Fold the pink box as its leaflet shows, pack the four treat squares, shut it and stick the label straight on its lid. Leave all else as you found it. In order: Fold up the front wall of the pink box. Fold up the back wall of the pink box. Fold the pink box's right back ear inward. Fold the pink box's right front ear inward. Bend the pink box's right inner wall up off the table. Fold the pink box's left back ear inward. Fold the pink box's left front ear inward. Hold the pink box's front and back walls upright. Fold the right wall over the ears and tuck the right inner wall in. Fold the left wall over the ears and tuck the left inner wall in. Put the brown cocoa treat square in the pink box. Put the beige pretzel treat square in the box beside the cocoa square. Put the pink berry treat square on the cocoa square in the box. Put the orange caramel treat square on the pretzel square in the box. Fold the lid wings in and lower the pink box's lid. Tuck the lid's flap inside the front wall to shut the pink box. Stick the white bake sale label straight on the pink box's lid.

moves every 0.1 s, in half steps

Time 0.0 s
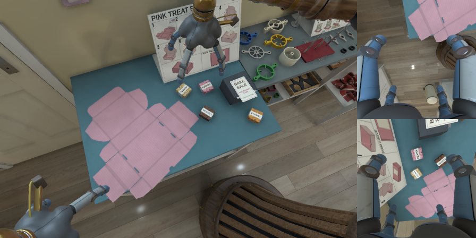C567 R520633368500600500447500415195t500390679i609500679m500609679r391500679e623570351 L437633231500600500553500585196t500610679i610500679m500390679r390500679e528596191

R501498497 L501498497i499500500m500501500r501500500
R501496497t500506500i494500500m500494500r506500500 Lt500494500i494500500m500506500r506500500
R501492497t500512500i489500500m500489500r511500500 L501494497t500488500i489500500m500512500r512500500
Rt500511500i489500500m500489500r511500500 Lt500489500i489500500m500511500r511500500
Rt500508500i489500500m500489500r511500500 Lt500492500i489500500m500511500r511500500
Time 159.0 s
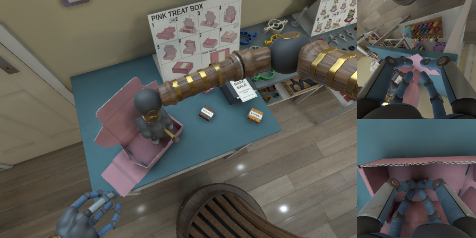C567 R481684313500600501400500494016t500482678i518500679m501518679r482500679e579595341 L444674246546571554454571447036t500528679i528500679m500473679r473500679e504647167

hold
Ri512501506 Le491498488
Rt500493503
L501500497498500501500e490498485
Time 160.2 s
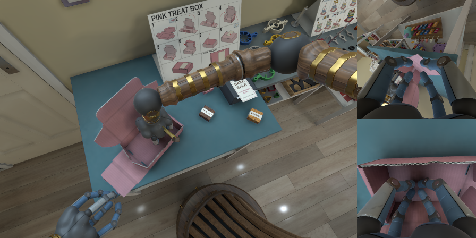C567 R481684313499600501400500493017t500482678i518500679m500519679r482500679e579595341 L444675246546571553453570446036t500528679i528500679m500472679r473500679e499646157

Rt500493504 Le479492467
Ri513502506 Le477492464
Rr497500501 Le474490461
Le471488460
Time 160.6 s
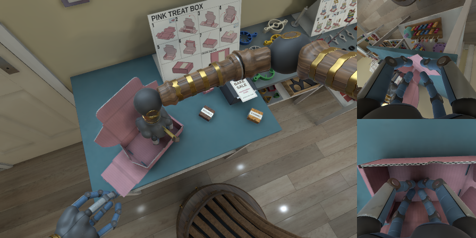C567 R481684313500600501400500493017t500482679i518500679m500519679r482500679e579595341 L444674246546571553453570446036t500528679i528500679m500472679r473500679e495644150

Rt500492504 Le471486458
Le468482457
Rm498503503 Le466480457
Rt500491504 Le466480457
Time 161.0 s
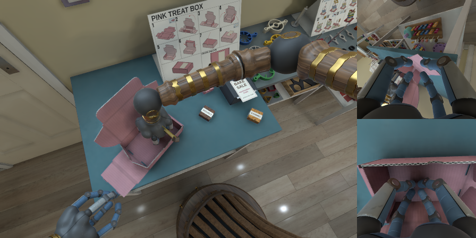C567 R481684313500600501400500493017t500482679i518500679m500519679r481500679e579595341 L444674246546571553453570446036t500528679i528500679m500472679r473500679e488640140

Le464478458
Rm498504502 Le463476461
Rt500492503 Le463474461
Le462472463
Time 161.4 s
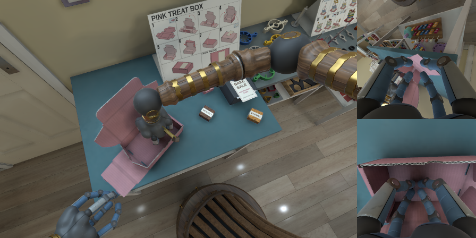C567 R480684313500600501400500493016t500482679i519499679m500518679r481500679e579595341 L444675246546571553453570446036t500528679i528500679m500472679r473500679e480635131

Rm499504502r500499500 Le460468464
Le459468467
Le460466468
Ri513503506m499505502r501500500 Le461464470
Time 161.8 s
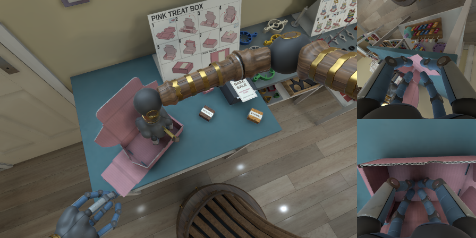C567 R480684313499600501400499493017t500481679i518499679m500518679r481500679e580595341 L444675246546571553453570446036t500528679i528500679m500472679r473500679e471628124

Le459462473
Le458462475
Le459462477
Le458460480
